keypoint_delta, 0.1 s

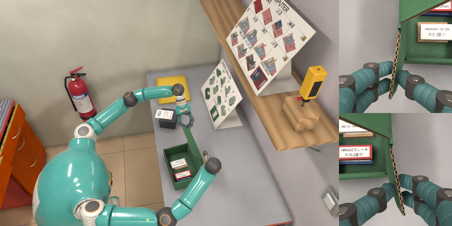R 127 1215 724, -4 90 44, 96 -8 26, 1, tips 0 -8 146, 12 9 147, -12 11 148. L 43 1212 1020, 20 89 -40, -96 9 -27, 1, tips 0 9 146, 12 -8 147, -12 -10 147. Base. Camera 1404, -4 73 68, 100 5 0

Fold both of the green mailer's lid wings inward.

R482498499520501501513503491t500507496i500497498m500494497 L484498492519501508507503513t500492496i500505497m500506497 B500500500
